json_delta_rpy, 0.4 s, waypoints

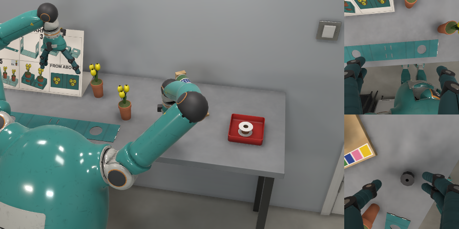R 435 -264 74, 18 15 -97, -91 -35 -22, 75, tips 0 -46 146, 12 46 147, -12 45 147. L 408 163 289, 0 0 -100, 0 -100 0, 126, tips 0 75 145, 12 -74 147, -12 -74 147. Base. Camera -768 -719 1272, 70 25 -66, 32 -95 -2

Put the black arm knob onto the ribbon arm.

{"right": {"position": {"x": -9.6, "y": 21.7, "z": -39.5}, "rotation": {"roll": -8.3, "pitch": 10.3, "yaw": -0.7}, "grip": 0.60, "thumb": {"thumb_x": 0.0, "thumb_y": -0.6, "thumb_z": 0.0}, "index": {"index_x": 0.0, "index_y": 0.3, "index_z": 0.0}, "middle": {"middle_x": 0.0, "middle_y": 0.3, "middle_z": 0.0}}, "left": {"position": {"x": 0.2, "y": 0.0, "z": -0.3}, "rotation": {"roll": -0.1, "pitch": 0.0, "yaw": 0.0}}, "base": {"forward": 0.0, "left": -0.1, "turn_left": 0.0}}
